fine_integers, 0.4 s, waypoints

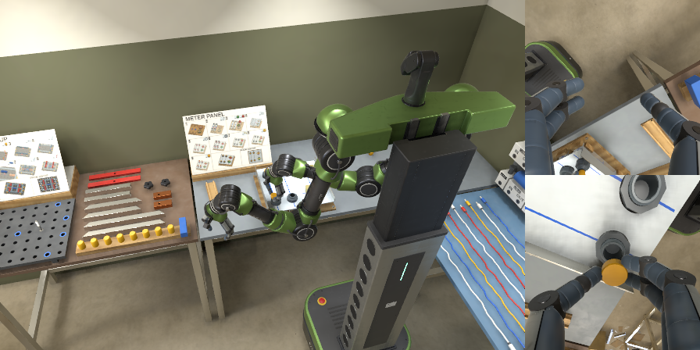R 368 348 118, 0 0 -100, -88 -47 0, 21, tips 0 -19 144, 12 18 146, -12 20 146. L 152 635 200, 0 0 -100, 67 74 0, 64, tips 0 41 145, 12 -40 146, -12 -40 146. Base. Camera -859 701 1423, 71 -18 -68, -25 -97 -2
36833,34756,11756,26932,-16135,57,2078,0,-1886,14445,1151,1823,14588,-1151,1980,14579,15202,63538,20038,-11306,-29281,37,6373,0,4096,14523,1151,-3988,14646,-1152,-3986,14638,0,0,0

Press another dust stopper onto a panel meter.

37261,34023,11556,26928,-16136,57,603,0,-759,14038,1152,688,14179,-1152,902,14197,15221,63528,20040,-11307,-29282,37,6399,0,4121,14524,1152,-3968,14650,-1151,-3966,14641,-32,-2,0
